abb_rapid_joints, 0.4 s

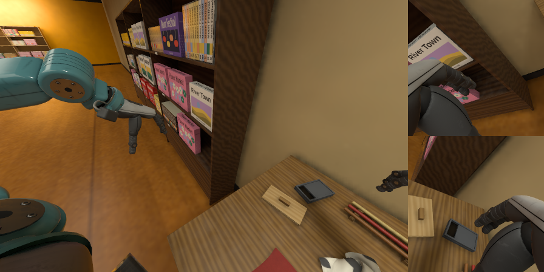R joints 63 50 -26 114 73 -94 11, 498 -253 1065, 0 1 -100, 83 55 0, 95, tips 15 -8 124, 21 102 125, 4 102 125. L joints 57 113 -26 140 95 -65 42, 350 362 1103, -1 0 -100, -100 0 1, 96, tips 15 12 123, 21 -106 124, 5 -107 126. Torso joints 281. Base. Head 31 36. Camera 153 46 1353, 69 42 -58, 52 -85 0
T_ROB_R: MoveAbsJ [62.9,50.2,-25.5,113.8,72.8,-93.7,10.7], vmax, fine, tool0;
T_ROB_R: g_MoveTo 95.0;
T_ROB_R: Set_thumb [14.9,-8.1,124.1];
T_ROB_R: Set_index [21.4,101.8,125.4];
T_ROB_R: Set_middle [4.1,101.9,125.3];
T_ROB_L: MoveAbsJ [57.4,112.7,-26.5,140.4,95.1,-64.9,41.6], vmax, fine, tool0;
T_ROB_L: g_MoveTo 96.0;
T_ROB_L: Set_thumb [15.2,12.0,123.1];
T_ROB_L: Set_index [21.2,-105.7,124.2];
T_ROB_L: Set_middle [4.5,-106.7,125.6];
Set_torso [281.5];
Set_base [0.0,0.0,0.0];
Set_head [31.5,35.6];

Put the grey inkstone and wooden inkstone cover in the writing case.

T_ROB_R: MoveAbsJ [65.8,51.7,-24.4,116.7,75.0,-95.2,13.0], vmax, fine, tool0;
T_ROB_R: g_MoveTo 94.8;
T_ROB_R: Set_thumb [14.9,-8.0,124.1];
T_ROB_R: Set_index [21.3,101.8,125.5];
T_ROB_R: Set_middle [4.2,102.1,125.3];
T_ROB_L: MoveAbsJ [61.4,118.3,-26.6,141.7,100.2,-62.3,39.1], vmax, fine, tool0;
T_ROB_L: Set_middle [4.4,-106.8,125.6];
Set_torso [239.6];
Set_base [-0.1,-0.2,0.0];
